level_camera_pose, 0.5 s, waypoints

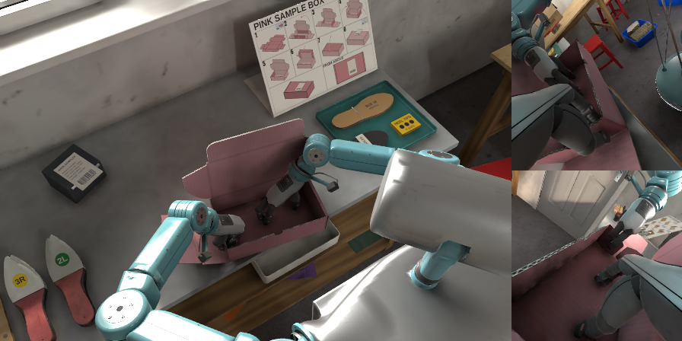R 65 1134 636, 1 100 -6, -90 -2 -43, 77, tips 12 2 124, 21 95 127, 4 94 125. L -73 1121 537, -11 99 -5, -86 -12 -50, 0, tips 15 -31 123, 21 -42 122, 6 -45 123. Base. Camera 1931, 0 82 57, 100 0 0
R516783409501600494410498457077t500500500i500500500m500500500 L482780384489599495414488450000t500500500i500500500m500500500 B500500500

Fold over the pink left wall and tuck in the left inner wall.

R517786409501600493409498458083t503496500i501506498m500502500 L481785384487599492415485450000t503472488i498511493m499506496
